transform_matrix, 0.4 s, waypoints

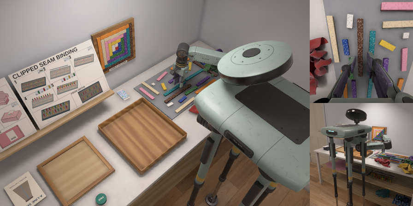R 612 -142 103, 0 0 -100, 100 10 0, 30. Base. Camera -213 710 1203, 52 -42 -74, -61 -79 2
matrix: -0.095 0.995 -0.002 0.612 0.995 0.095 0.005 -0.142 0.005 -0.001 -1.000 0.103; gripper: 0.030
base: 0.000 0.000 0.000

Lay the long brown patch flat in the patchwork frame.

matrix: -0.095 0.995 0.004 0.607 0.995 0.095 0.001 -0.143 0.001 0.004 -1.000 0.033
